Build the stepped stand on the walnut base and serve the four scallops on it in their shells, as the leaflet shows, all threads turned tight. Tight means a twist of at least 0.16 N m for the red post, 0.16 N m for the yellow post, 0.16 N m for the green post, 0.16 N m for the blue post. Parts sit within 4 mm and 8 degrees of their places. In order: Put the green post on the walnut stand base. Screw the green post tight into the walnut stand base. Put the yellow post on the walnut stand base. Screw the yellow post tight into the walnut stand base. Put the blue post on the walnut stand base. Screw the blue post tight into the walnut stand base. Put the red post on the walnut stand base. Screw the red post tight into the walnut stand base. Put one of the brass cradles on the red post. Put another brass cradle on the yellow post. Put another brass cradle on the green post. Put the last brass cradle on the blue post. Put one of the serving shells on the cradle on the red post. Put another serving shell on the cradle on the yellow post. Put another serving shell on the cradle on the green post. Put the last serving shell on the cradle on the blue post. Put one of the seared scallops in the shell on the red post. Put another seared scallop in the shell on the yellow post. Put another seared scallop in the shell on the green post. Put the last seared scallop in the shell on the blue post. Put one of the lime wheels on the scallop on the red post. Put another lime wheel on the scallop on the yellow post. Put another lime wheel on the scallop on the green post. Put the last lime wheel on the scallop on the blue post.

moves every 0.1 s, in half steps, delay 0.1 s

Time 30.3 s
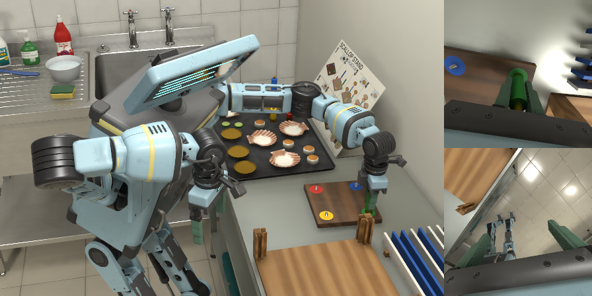C534 R486731511500600499458499409110e413669489 L605789601500600500497500400023e559730662

L500500500498608499500
L500500500498574499500e501496506
hold
L500500500500506500500
hold
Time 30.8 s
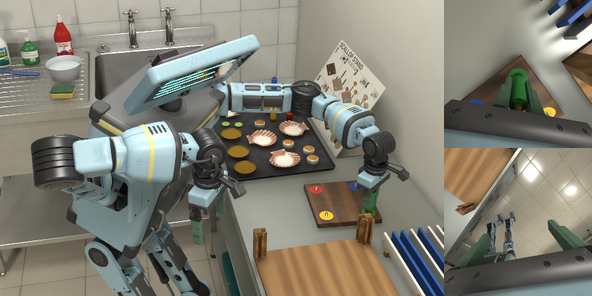C534 R486732511500600499458499409110e413669489 L605789601500600500431500428023e559730663

hold
L500500500500500500510
L500500500498500499509
hold
hold
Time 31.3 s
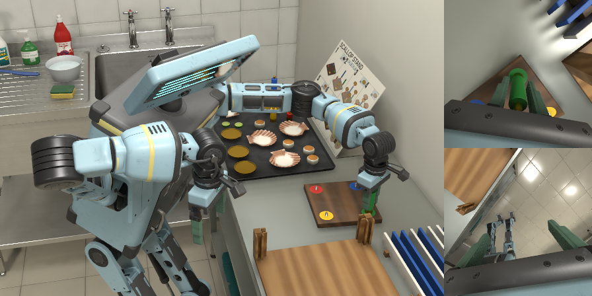C534 R486731511500600499458499409110e413669489 L605789601500600500430500429032e559730663

L502500501500496500500
L502500501500462500500
L500500500500418500500
L500500500500396500500
L500500500499390502500e500496500
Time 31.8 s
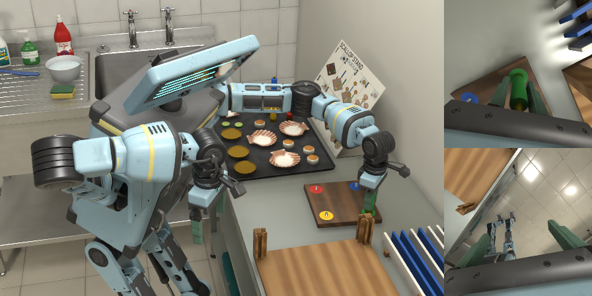C534 R486731511500600499458499409110e413669489 L605789601501600500454500411032e559731663

L500500500499388502500
L500498500500388500500
L498500499502390501500
L500500500499388502500e500496497
L500500500499390502500
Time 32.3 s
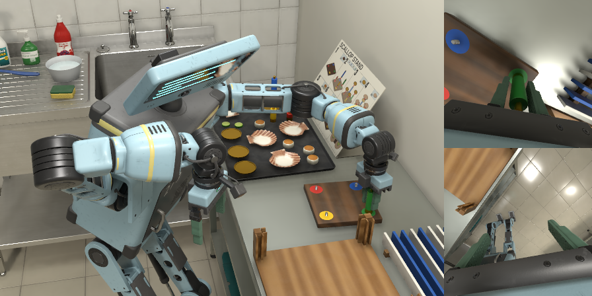C534 R486731511500600499458499409110e413669489 L605789601500600500554500416032e559731663

L500500500500390500500
L498504499502390501500
L500500500500388500500e500498500
L500500500500390500500
L500498500499390502500
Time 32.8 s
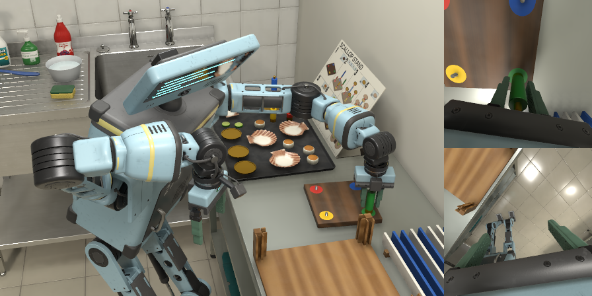C534 R486732511500600499458499409110e413669489 L605789601500600501600500504032e559731662

L500500500499388502500e501498498
L502500501500390500500
L500500500500390500500
L500500500500388500500
L499500502500388500500e500498503
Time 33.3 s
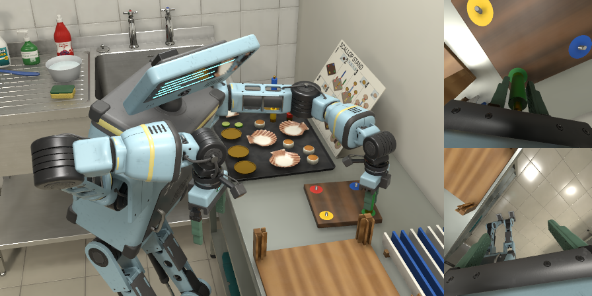C534 R486731511500600499458499409110e413669489 L605789601499600500547500588032e559731662

L500500500499390502500
L500500500499390502500
L500500500500388500500e499498502
L500500500500388500500
L500500500500392500500
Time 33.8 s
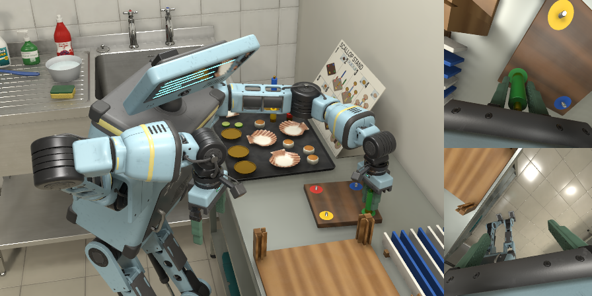C534 R486731511500600499458499409110e413669489 L605789601499600500448500585032e559731663

L500502500500426500500
L500500497500470500500
hold
L500500500500500500481
hold
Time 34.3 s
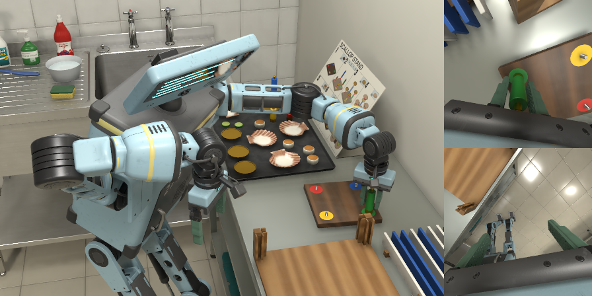C534 R486731511500600499458499409110e413668489 L605789601500600500411500546032e559731662

hold
hold
L500500500500504500500
L500500500500538500500e500492503
L500500500500582500500
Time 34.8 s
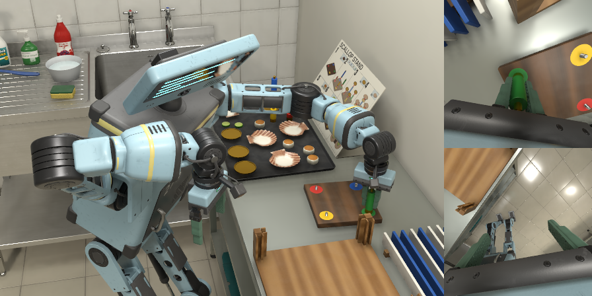C534 R486731511500600499458499409110e413668489 L605789601500600500412500547023e559731662

L500500500500604500500
L500500500500610500500
L500500500500610500500e498496499
L500500500498610499500
L500500500500610500500
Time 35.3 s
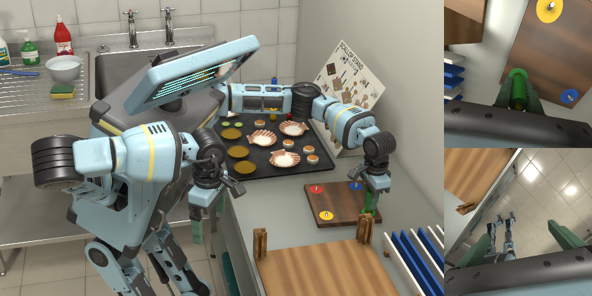C534 R486731511500600499458499409110e413669489 L605789601499600500483500599023e559731662

L500500500500612500500e500498500
L500500500498612499500
L500500500498610499500
L500500500500612500500e499498502
L500500500500612500500
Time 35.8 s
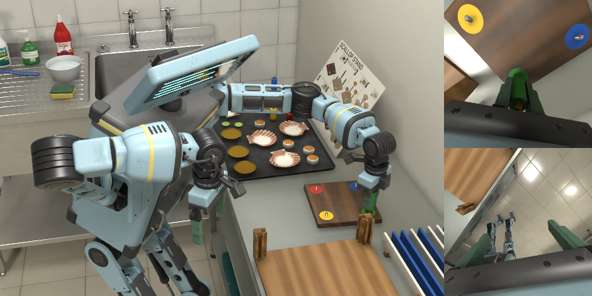C534 R486732511500600499458499409110e413669489 L605789601499600500576500565023e559731662

L500500500498612499500
L502500501498612499500e499498504
L502500501500612500500
L502500501501608498500
L500500500500610497500
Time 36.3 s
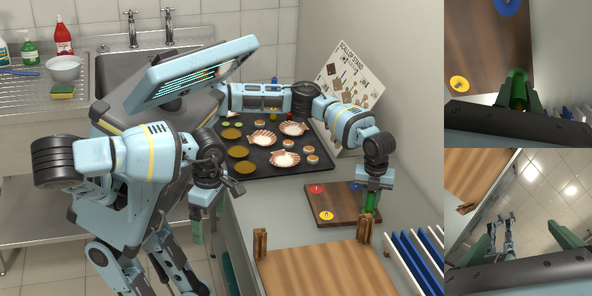C534 R486731511500600499458499409110e413669489 L605789601499600501594501466023e559731662

L500500500500610500500e500494503
L500500500500612500500
L500500500500612497500
L502500501500610497500
L500500500500610500500e499496502
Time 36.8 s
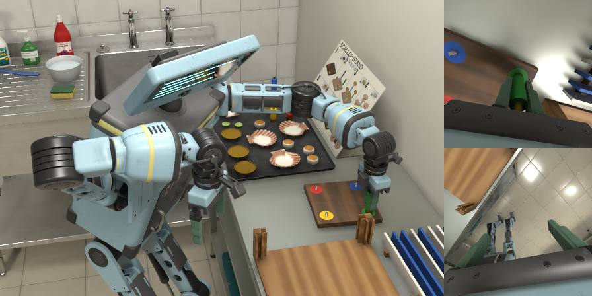C534 R486731511500600499458499409110e413669489 L605789601500600500518500402023e559731662

L500500500500612500500
L500500500498608499500
L500500500498574499500
L500500500498530499500
hold
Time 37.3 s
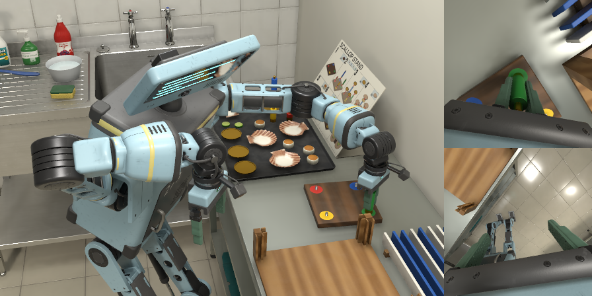C534 R486731511500600499458499409110e413669489 L605789601500600500432500426023e559731663

hold
L500500500500500500510
L500500500500500500509
L501498498498500499500
hold
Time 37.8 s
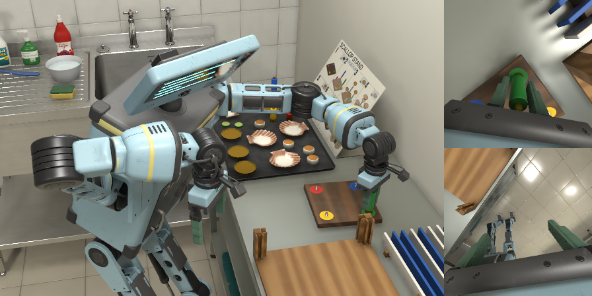C534 R486731511500600499458499409110e413669489 L605789601500600500430500428033e559731662

L500500500500484500500
L500502500500446500500e500494500
L500500500500412500500
L500498500500400500500
L500500500500398500500
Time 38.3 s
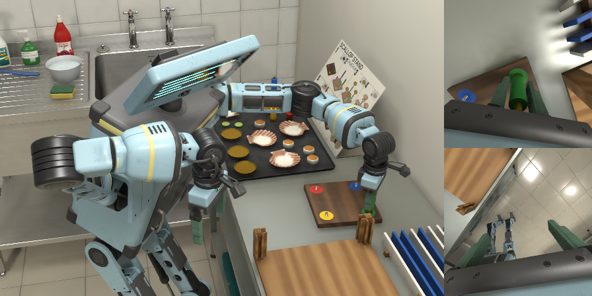C534 R486731511500600499458499409110e413669489 L605789601500600500452500412032e559730663

L500500500500398500500e500498500
L500500500499398502500
L500500500500398500500
L500500500500400500500e500498497
L498500499500398500500
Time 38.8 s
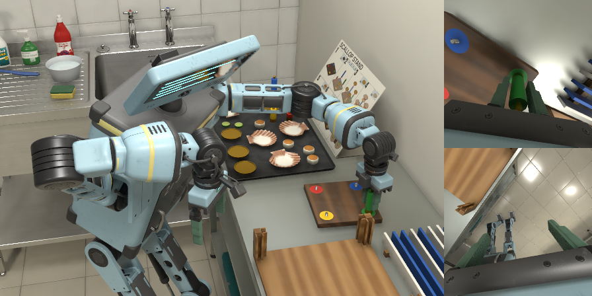C534 R486731511500600499458499409110e413669489 L605789601500600500553500415032e559731662

L500500500500398500500
L499502502499398502500e500500503
L500500500499398502500
L500500500500398500500
L500500500500398500500
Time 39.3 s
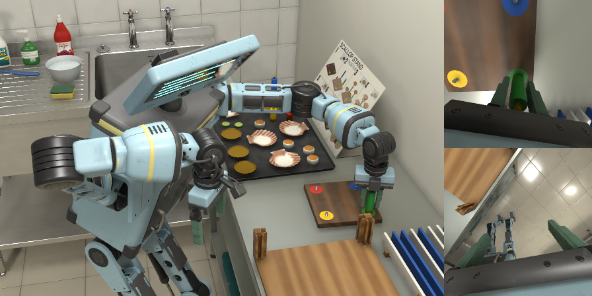C534 R486732511500600499458499409110e413669489 L605789601499600500600501495032e559731662

L500500500500398500500e500496500
L500500500500398500500
L500498500500398500500
L500500500499398502500e500500500
L500500500499398502500
